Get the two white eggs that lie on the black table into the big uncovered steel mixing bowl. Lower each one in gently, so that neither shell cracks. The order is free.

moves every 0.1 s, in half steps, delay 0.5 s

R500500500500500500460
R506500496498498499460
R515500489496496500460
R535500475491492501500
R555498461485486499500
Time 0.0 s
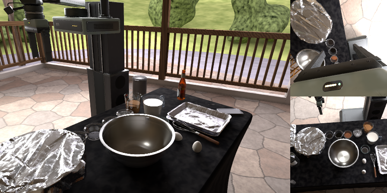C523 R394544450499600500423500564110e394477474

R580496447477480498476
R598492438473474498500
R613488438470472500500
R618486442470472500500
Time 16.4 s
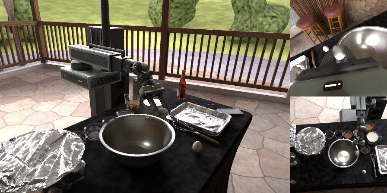C523 R522603443543562434416500446045e478562505

R454552487531500520500
R456546488530500522500
R459540489528500521500
R464532493525500518500
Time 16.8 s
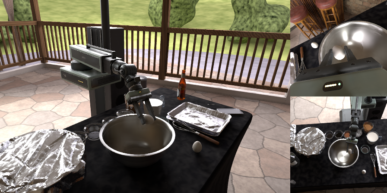C523 R506611436537573443416500445045e466562496

R472524496522500515500
R480514497515500510500
R489508496511500506500
hold
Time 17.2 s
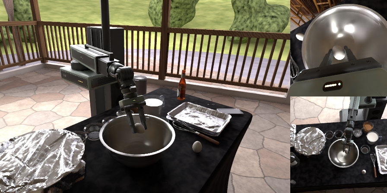C523 R496621433526588460416500445045e465562482

R498500499
hold
hold
R500500500
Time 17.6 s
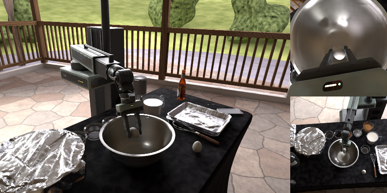C523 R491625432518594472416500445045e466562472

R500508500e502510501
R500524500e502526501
R500542500e503538499
R500554500e504546495
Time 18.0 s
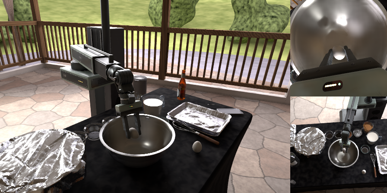C523 R490626432517595474416500445045e466562471

R500560500e507548494
R500558500e504546495
R500552500e500546500
R500538500e497540507
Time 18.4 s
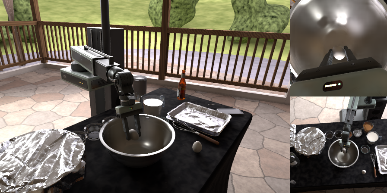C523 R490629432517595474416500445045e466564471

hold
hold
hold
hold
